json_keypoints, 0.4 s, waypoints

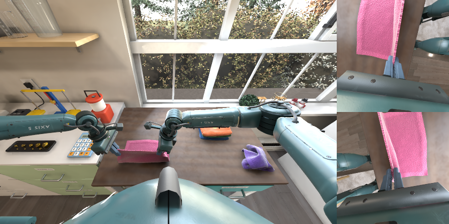R 370 43 885, -9 31 -95, 100 2 -9, 8. L 365 234 883, -10 -29 -95, -100 3 9, 3. Base. Head 0 43. Camera 112 0 1379, 73 0 -68, 0 -100 0
{"right": {"points": [380.6, 6.3, 999.1, 356.1, 42.9, 886.6, 383.5, 43.5, 884.2]}, "left": {"points": [376.1, 268.6, 997.7, 353.0, 234.4, 884.4, 376.1, 233.8, 882.3]}, "base": [0.0, 0.0, 0.000], "head": [0.001, 0.753]}

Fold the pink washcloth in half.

{"right": {"points": [444.0, 6.7, 980.2, 402.4, 41.4, 872.2, 429.7, 43.2, 865.9]}, "left": {"points": [439.2, 269.5, 978.4, 399.3, 236.5, 869.5, 421.9, 235.0, 864.2]}, "base": [-0.1, -0.1, 0.000]}
